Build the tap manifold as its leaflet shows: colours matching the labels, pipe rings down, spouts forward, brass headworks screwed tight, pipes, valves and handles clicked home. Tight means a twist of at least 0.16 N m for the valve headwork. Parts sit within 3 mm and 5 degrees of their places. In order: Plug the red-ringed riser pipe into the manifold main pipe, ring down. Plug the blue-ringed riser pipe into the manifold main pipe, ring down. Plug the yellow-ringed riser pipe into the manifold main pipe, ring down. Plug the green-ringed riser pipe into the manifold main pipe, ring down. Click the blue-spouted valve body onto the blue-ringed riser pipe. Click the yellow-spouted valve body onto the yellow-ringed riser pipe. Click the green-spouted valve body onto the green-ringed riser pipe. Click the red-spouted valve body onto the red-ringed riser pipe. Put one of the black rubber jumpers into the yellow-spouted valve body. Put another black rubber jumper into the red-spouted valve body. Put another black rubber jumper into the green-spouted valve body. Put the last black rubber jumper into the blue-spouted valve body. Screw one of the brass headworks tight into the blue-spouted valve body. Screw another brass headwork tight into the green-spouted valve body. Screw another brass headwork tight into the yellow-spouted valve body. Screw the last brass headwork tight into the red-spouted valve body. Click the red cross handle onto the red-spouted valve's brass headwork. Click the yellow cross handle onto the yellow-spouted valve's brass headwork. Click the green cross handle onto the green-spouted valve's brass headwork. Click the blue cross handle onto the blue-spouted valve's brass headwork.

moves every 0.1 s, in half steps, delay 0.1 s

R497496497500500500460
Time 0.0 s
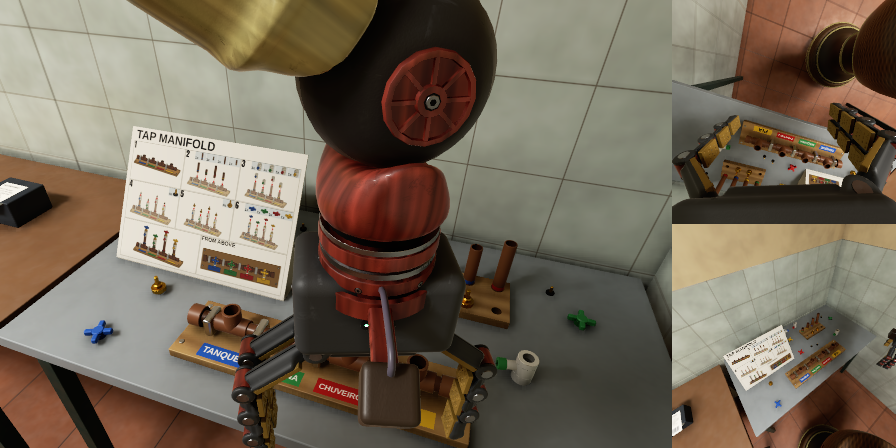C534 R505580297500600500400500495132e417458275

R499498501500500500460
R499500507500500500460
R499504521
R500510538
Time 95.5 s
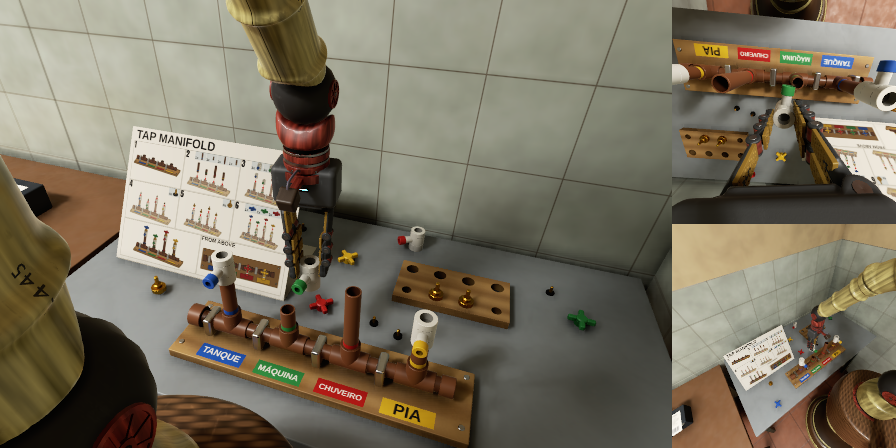C534 R485609383501600500401501515031e464461315

R458506478
R481516488
R496518496
R501510499
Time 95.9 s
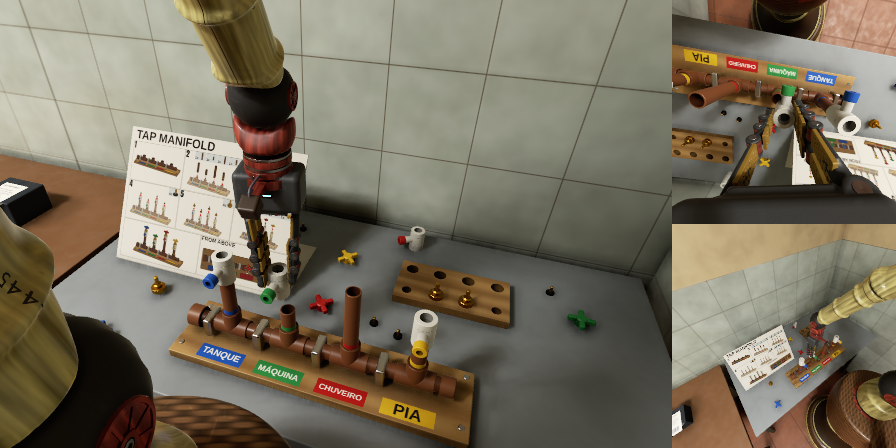C534 R477611379501600500401501512031e462461314

hold
hold
R500496497
hold
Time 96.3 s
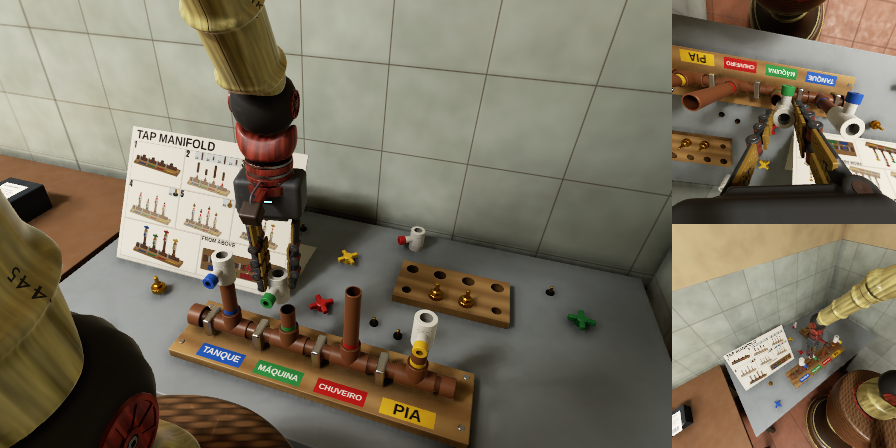C534 R477612379500600500401500512031e462462314

hold
hold
R501498499
R503498497
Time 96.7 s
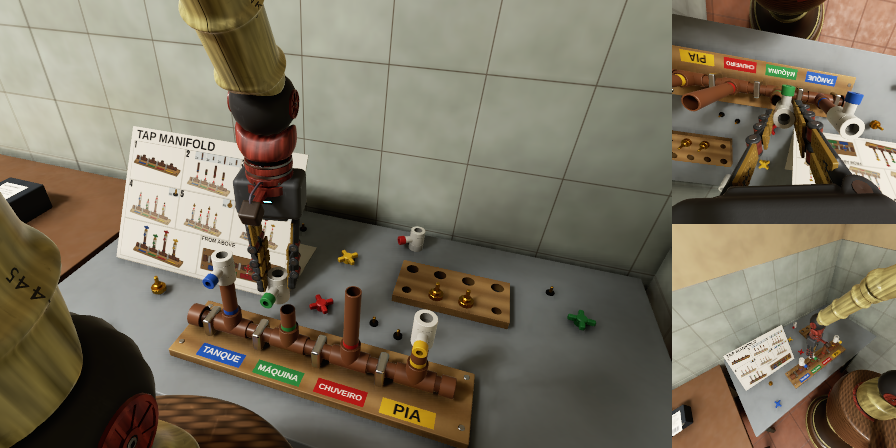C534 R477612379500600500401500512031e462462315

hold
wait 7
R503498497
R505500494
R508500491
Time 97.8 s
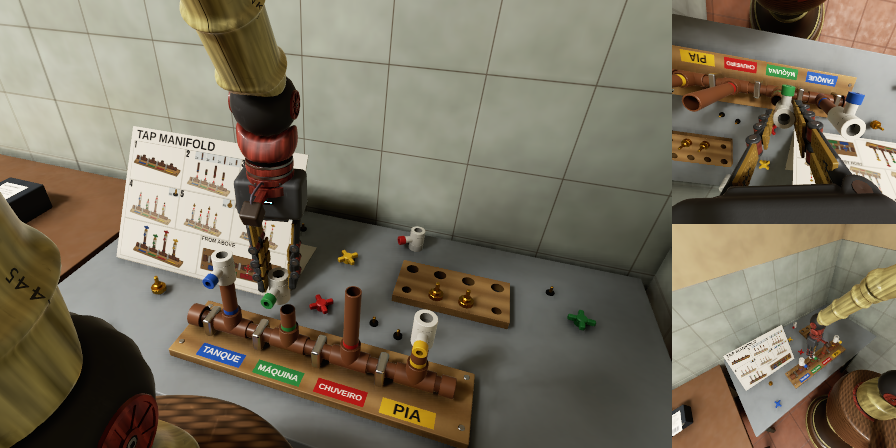C534 R477612379500600500401500512031e463462315

R508500491
R507502490500498500500
R508502488
R509502490
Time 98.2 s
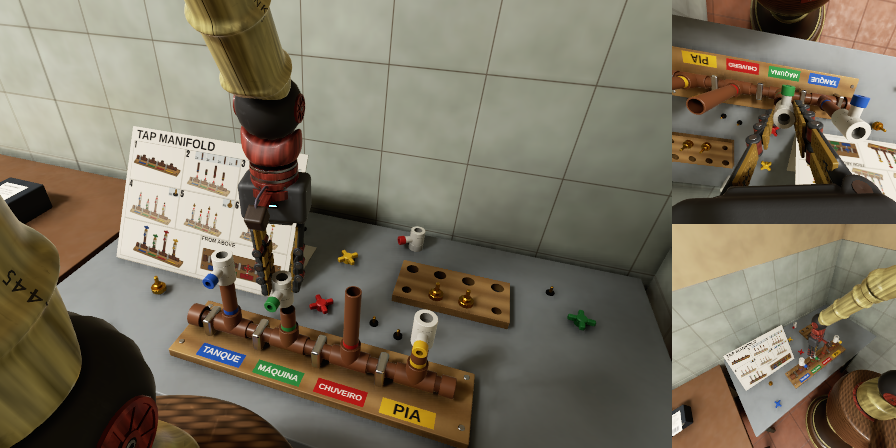C534 R479613378500600500401500511031e463462314

R508504491
R504506493
R501508496
R501508499
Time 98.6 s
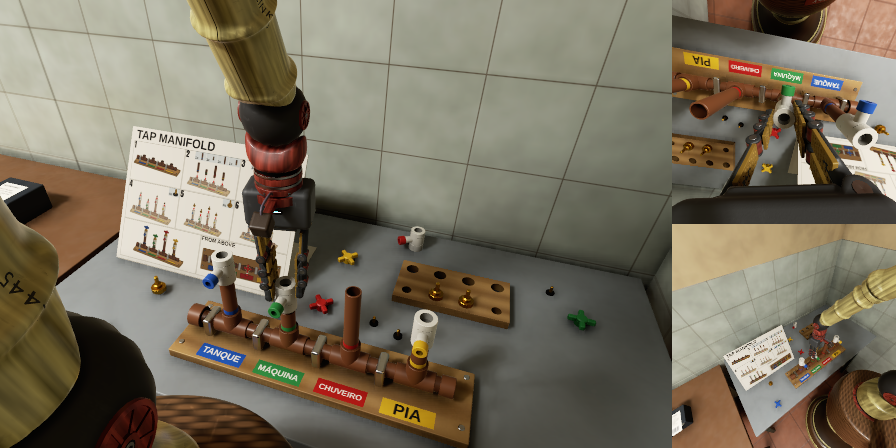C534 R480614376500600500401500511031e464462315

R501510499
R501508499
R500508497
R500508497
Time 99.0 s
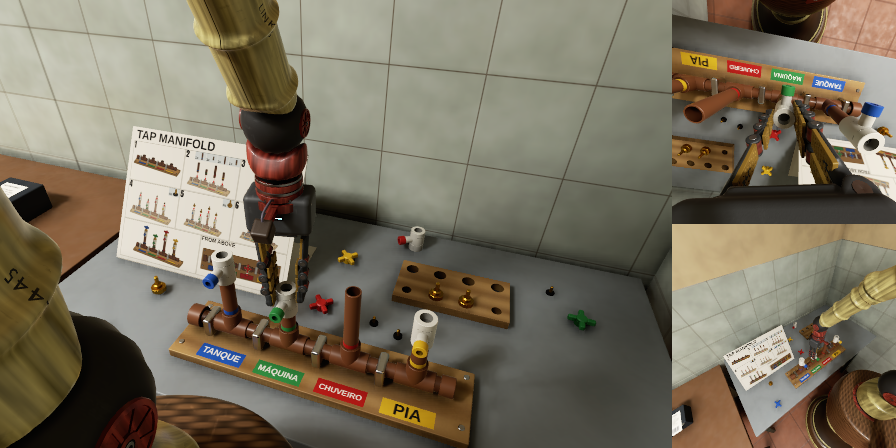C534 R480617376500600500401500511031e464463317

R500510497
R501510499
R500508497
R500508497
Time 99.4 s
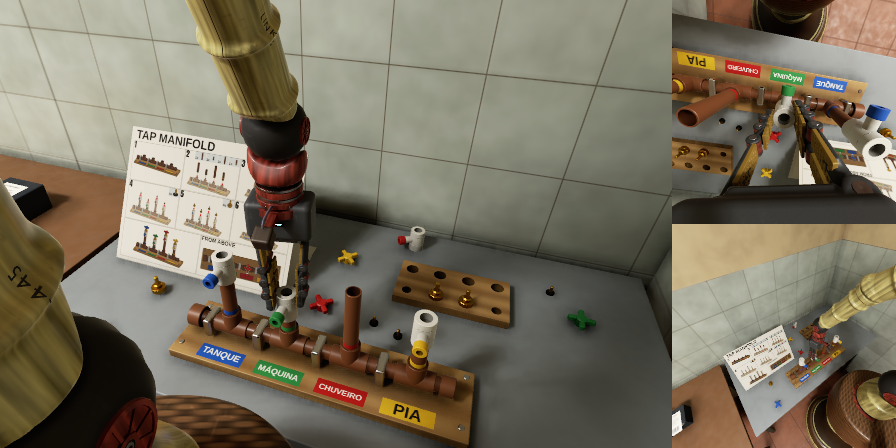C534 R480619376500600500401500511031e465464319

R500510497
R500516497
R500518497
R500518497
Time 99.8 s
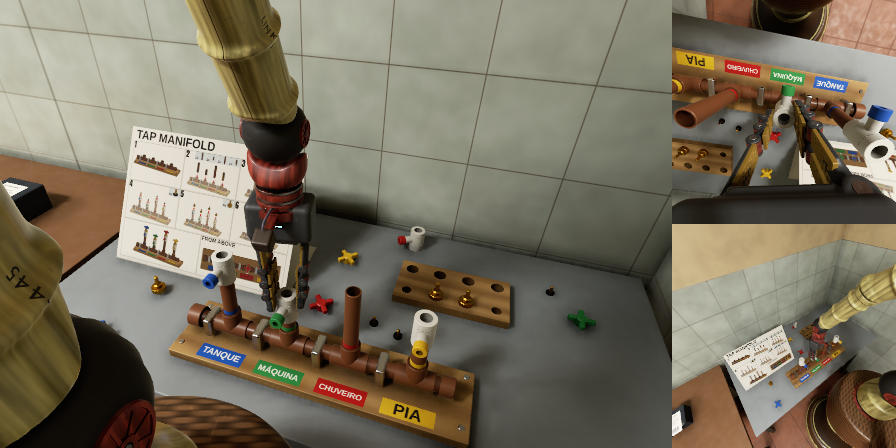C534 R480620376501600500401501511031e465465320

hold
hold
R500506497
R500496497
R500494497
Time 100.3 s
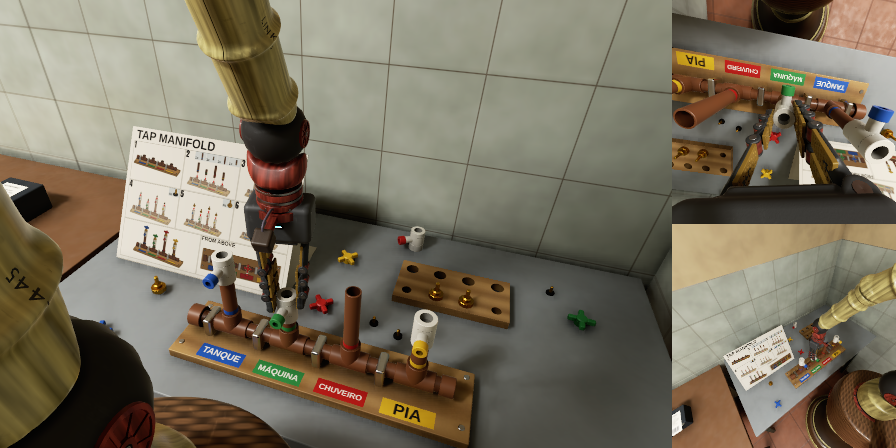C534 R480620376501600500401501511031e465465319

hold
hold
R500496497501500501515
hold
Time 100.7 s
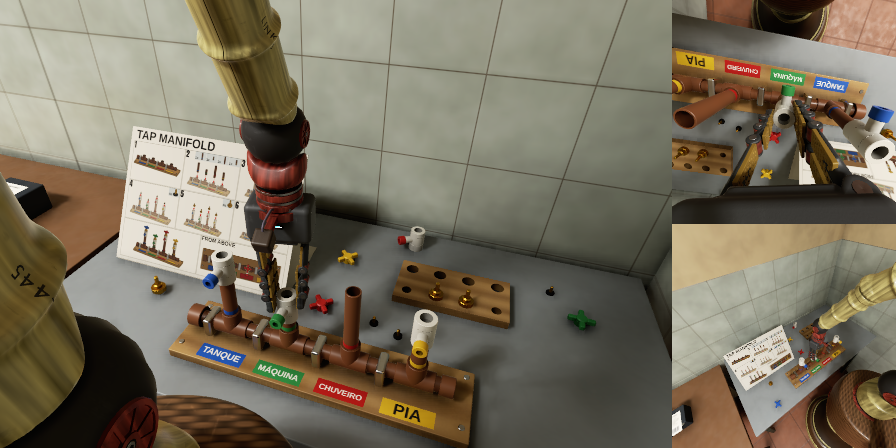C534 R480620376501600500401501511031e465465319

R500498500
hold
hold
R500498497
